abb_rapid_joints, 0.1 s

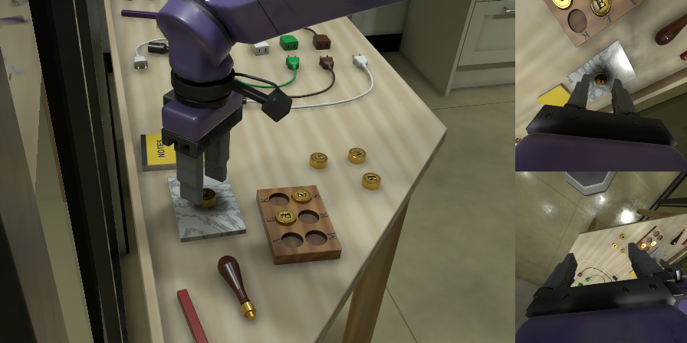R joints 142 8 61 92 116 91 -144, 424 26 289, 0 0 -100, 0 100 0, 94. L joints 105 -5 -20 45 43 -74 9, 662 279 41, 0 0 -100, 0 100 0, 42. Torso joints 716. Camera 334 753 504, 37 -70 -61, -86 -51 5
T_ROB_R: MoveAbsJ [142.5,8.2,60.7,92.5,115.8,91.3,-143.8], vmax, fine, tool0;
T_ROB_R: g_MoveTo 94.0;
T_ROB_L: MoveAbsJ [105.1,-5.2,-19.5,45.4,43.4,-74.0,9.4], vmax, fine, tool0;
T_ROB_L: g_MoveTo 41.9;
Set_torso [715.6];

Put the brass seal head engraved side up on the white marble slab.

T_ROB_R: MoveAbsJ [142.4,8.2,60.7,92.5,115.8,91.2,-143.7], vmax, fine, tool0;
T_ROB_L: MoveAbsJ [112.0,-5.9,-19.6,48.6,44.5,-78.8,10.9], vmax, fine, tool0;
